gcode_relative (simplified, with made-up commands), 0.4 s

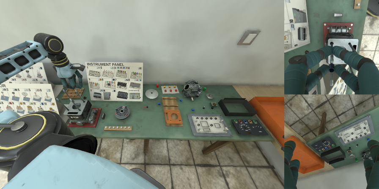R 419 -340 1137, 34 0 -94, 0 100 0, 112, tips 19 -66 131, 19 66 131, -19 66 131, -19 -66 131. L 284 554 1068, 0 0 -100, -86 -51 0, 0, tips 19 7 131, 19 -6 131, -19 -12 131, -19 12 131. Base. Head 31 49. Camera 118 41 1461, 56 34 -75, 52 -85 0

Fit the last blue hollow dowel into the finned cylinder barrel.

T2 G91 G1 X-0.4 Y-0.8 Z-14.1
